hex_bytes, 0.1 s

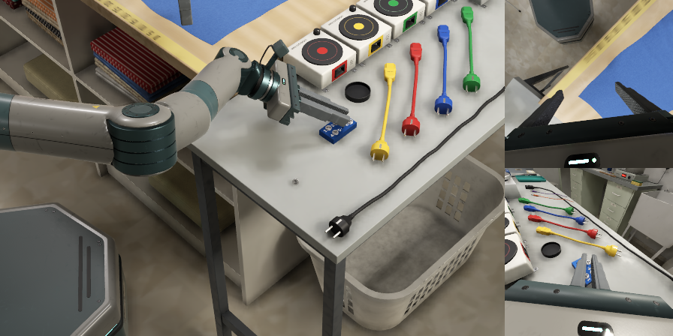R 128 1188 1225, 84 54 3, 4 0 -100, 11. L -199 1106 1522, 0 100 0, -13 0 99, 128. Camera 1235, -3 74 68, 100 4 0

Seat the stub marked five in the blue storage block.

800800800800800800FF3801804800800800800000
